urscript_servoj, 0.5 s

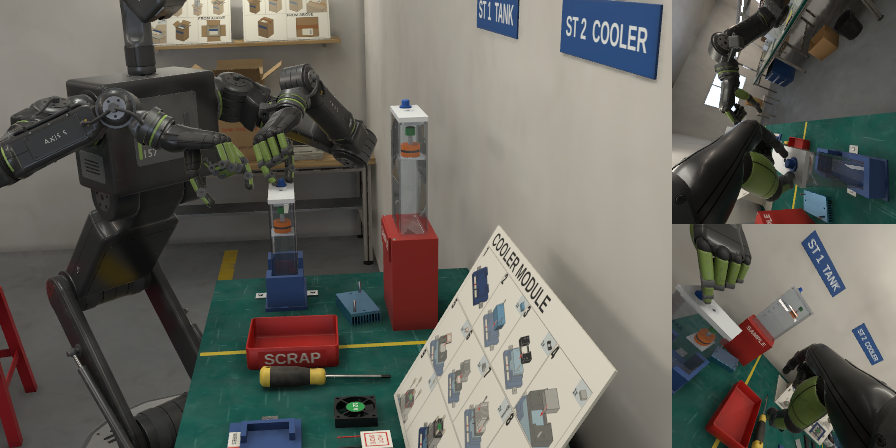R joints 75 57 -57 114 76 -54 0, 521 -150 1046, 41 14 -90, 54 76 36, 36, tips 15 11 124, 15 82 126, 7 43 74, -10 40 66, -21 39 60. L joints 61 35 -40 125 72 -80 -19, 424 45 1012, 43 -10 -90, -6 99 -14, 11, tips 13 -29 123, 15 -67 126, 7 -43 68, -10 -41 62, -22 -40 55. Torso joints 356. Base. Camera 1565 -890 1389, -69 65 -31, 69 72 -3
servoj([1.3128, 0.9954, -0.9886, 1.9979, 1.3210, -0.9447, 0.0055]) # right
rq_move(158) # right
set_thumb([0.015, 0.011, 0.124]) # right
set_index([0.015, 0.082, 0.126]) # right
set_middle([0.007, 0.043, 0.074]) # right
set_ring([-0.010, 0.040, 0.066]) # right
set_little([-0.021, 0.039, 0.060]) # right
servoj([1.0597, 0.6119, -0.7021, 2.1902, 1.2634, -1.3901, -0.3240]) # left
rq_move(226) # left
set_thumb([0.013, -0.029, 0.123]) # left
set_index([0.015, -0.067, 0.126]) # left
set_middle([0.007, -0.043, 0.068]) # left
set_ring([-0.010, -0.041, 0.062]) # left
set_little([-0.022, -0.040, 0.055]) # left
set_torso([0.356])
set_base([0.000, 0.000, 0.0000])

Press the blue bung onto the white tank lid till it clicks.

set_thumb([0.015, 0.011, 0.125]) # right
set_ring([-0.010, 0.040, 0.065]) # right
servoj([1.0908, 0.6634, -0.6129, 2.1242, 1.3060, -1.3912, -0.2604]) # left
rq_move(222) # left
set_thumb([0.015, -0.027, 0.124]) # left
set_index([0.015, -0.066, 0.126]) # left
set_middle([0.007, -0.043, 0.071]) # left
set_ring([-0.010, -0.041, 0.066]) # left
set_little([-0.021, -0.038, 0.058]) # left
set_base([0.000, 0.000, -0.0001])
